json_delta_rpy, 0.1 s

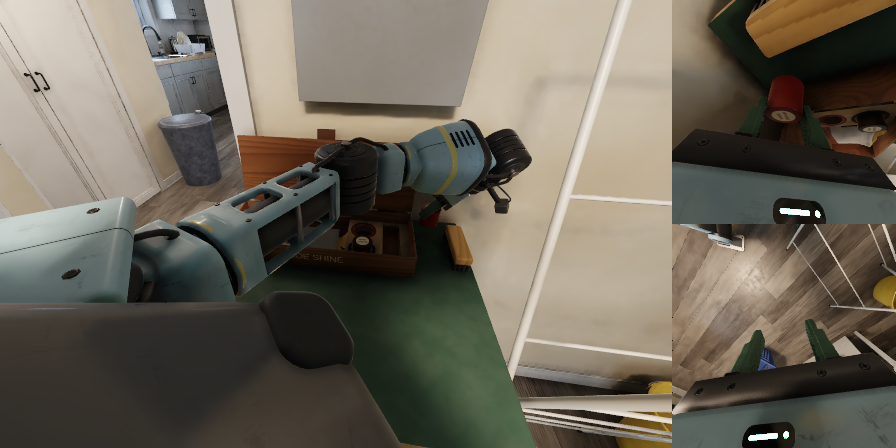R 403 -279 150, 0 0 -100, 93 37 1, 58. L 653 449 82, -12 51 -85, -97 -23 0, 45. Base. Head 61 36. Camera 180 77 448, 38 71 -59, 88 -48 0

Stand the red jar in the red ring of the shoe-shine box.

{"left": {"position": {"x": -12.7, "y": 0.5, "z": 8.3}, "rotation": {"roll": 0.0, "pitch": 0.0, "yaw": -1.5}, "grip": 0.32}}
